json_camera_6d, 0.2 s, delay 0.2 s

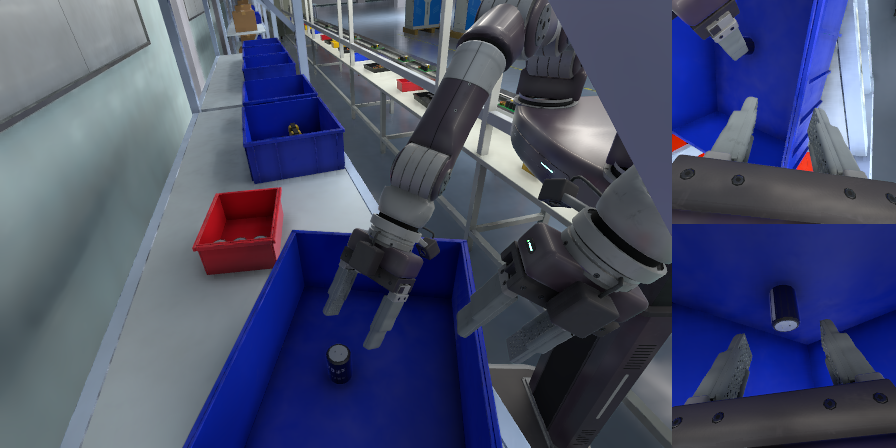R 23 137 490, -39 91 14, 68 39 -63, 70. L 164 114 366, -40 68 61, 89 46 7, 52. Camera 482, -7 -82 -57
{"right": {"position": [0.023, 0.137, 0.490], "rotation": [0.625, 0.150, 0.766, 0.677, 0.385, -0.627], "gripper": 0.070}, "left": {"position": [0.164, 0.114, 0.366], "rotation": [0.236, -0.568, 0.788, 0.886, 0.459, 0.065], "gripper": 0.052}}

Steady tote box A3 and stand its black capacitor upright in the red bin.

{"right": {"position": [0.023, 0.137, 0.490], "rotation": [0.625, 0.151, 0.766, 0.676, 0.385, -0.628], "gripper": 0.070}, "left": {"position": [0.159, 0.117, 0.364], "rotation": [0.194, -0.564, 0.802, 0.886, 0.452, 0.105], "gripper": 0.052}}
